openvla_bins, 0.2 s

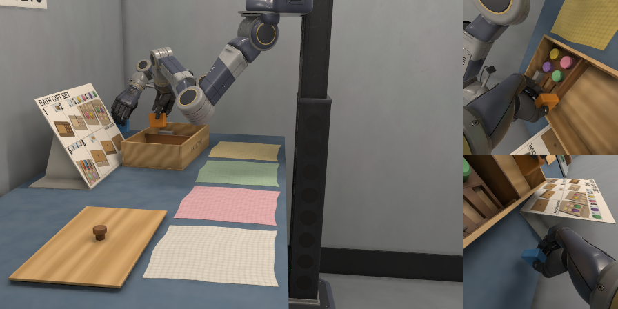R -434 -132 1944, -39 88 29, -13 25 -96, 19, tips 15 29 124, 22 62 125, 4 63 125, -13 62 121, -28 59 109. L -265 -143 1790, -38 90 20, -34 6 -94, 19, tips 16 -31 124, 21 -65 125, 4 -64 125, -13 -63 121, -27 -61 109. Base. Camera 475, 2 -97 -26

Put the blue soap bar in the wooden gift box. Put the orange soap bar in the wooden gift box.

130 124 128 128 128 128 11 128 128 128 128 128 128 128 128 128 128 128 128 128 128 128 127 122 157 122 120 126 11 128 128 128 128 128 128 128 128 128 128 128 128 128 128 128 128 128 128
